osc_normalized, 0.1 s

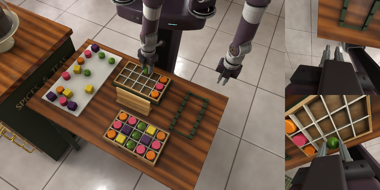R 268 -17 70, 0 -1 -100, -50 -87 1, 37. L 291 354 112, 1 0 -100, -26 -97 0, 16. Base. Camera 952 122 939, -51 -12 -85, -24 97 0

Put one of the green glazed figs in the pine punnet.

[0.000, 0.000, 0.000, 0.000, 0.000, 0.000, 0.28, 0.000, 0.000, 0.000, 0.000, 0.000, 0.000, 0.65, 0.000, 0.000, 0.000]
